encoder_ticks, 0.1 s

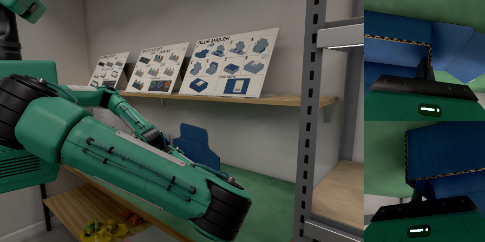R joints 56 36 -85 114 18 -79 82, 589 -114 44, 66 0 -75, 0 100 0, 11. L joints 85 29 -115 107 53 -64 89, 578 97 28, 38 -1 -92, 5 100 1, 3. Torso joints 659. Base. Camera 73 -781 473, 54 82 -19, 83 -56 -3
2688,2460,1083,3341,2257,1149,2983,11,3020,2377,742,3263,2645,1323,3064,3,659,0,0,2048

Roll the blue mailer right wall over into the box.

2683,2457,1079,3328,2261,1152,2978,7,3020,2379,747,3261,2663,1332,3053,0,659,0,0,2048
